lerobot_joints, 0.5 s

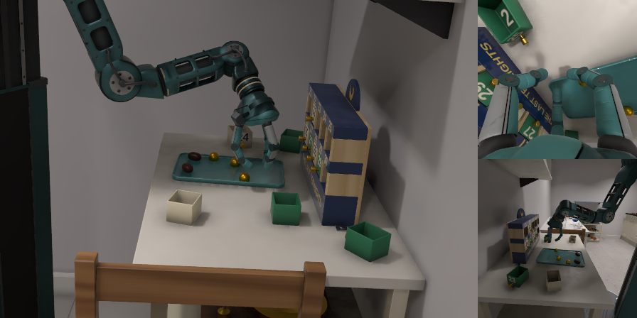R joints -49 16 91 -48 -87 -107, 442 256 75, 20 -1 -98, -86 47 -18, 37, tips 0 -27 152, 23 13 152, -23 13 152. Torso joints 783. Base. Camera 1025 -971 583, -43 83 -35, 87 48 7
{"j1.pos": -48.9, "j2.pos": 15.6, "j3.pos": 90.7, "j4.pos": -47.7, "j5.pos": -87.3, "j6.pos": -107.4, "grip.pos": 25, "thumb_x.pos": 0.0, "thumb_y.pos": -27.0, "thumb_z.pos": 152.1, "index_x.pos": 23.1, "index_y.pos": 13.3, "index_z.pos": 152.2, "middle_x.pos": -22.6, "middle_y.pos": 13.0, "middle_z.pos": 152.3, "t1.pos": 783.3, "forward.pos": 0.0, "left.pos": 0.0, "turn_left.pos": 0.0}

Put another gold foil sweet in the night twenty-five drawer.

{"j1.pos": -58.4, "j2.pos": 15.2, "j3.pos": 88.7, "j4.pos": -51.1, "j5.pos": -92.4, "j6.pos": -106.0, "grip.pos": 21, "thumb_x.pos": 0.0, "thumb_y.pos": -24.4, "thumb_z.pos": 151.8, "index_x.pos": 19.5, "index_y.pos": 11.4, "index_z.pos": 151.8, "middle_x.pos": -18.7, "middle_y.pos": 10.9, "middle_z.pos": 151.9, "t1.pos": 783.3, "forward.pos": 0.0, "left.pos": 0.0, "turn_left.pos": 0.0}
